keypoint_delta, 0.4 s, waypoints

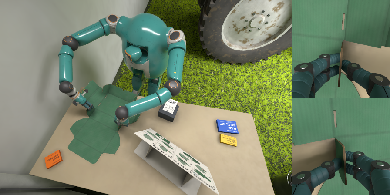R -418 832 471, 25 97 -5, 87 -25 -44, 0, tips 0 -6 142, 12 8 145, -12 8 145. L -172 831 352, -19 97 17, 88 25 -40, 0, tips 0 6 144, 12 -7 146, -12 -8 146. Base. Camera 898, 0 83 56, 100 0 0

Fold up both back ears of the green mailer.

R547501475471503512472508511t500499500i500501500m500500500 L449501518535504483526508488t500501500i500500500m500500500 B500500500
